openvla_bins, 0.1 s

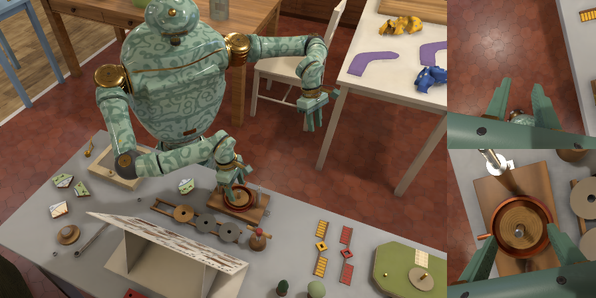R 46 141 1134, 25 74 62, -43 66 -61, 70. L 330 -85 1174, 22 84 50, -79 46 -42, 30. Base. Camera 1008, -1 -68 -73

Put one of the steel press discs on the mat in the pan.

121 127 121 128 134 136 204 128 128 128 128 128 128 70 128 128 128
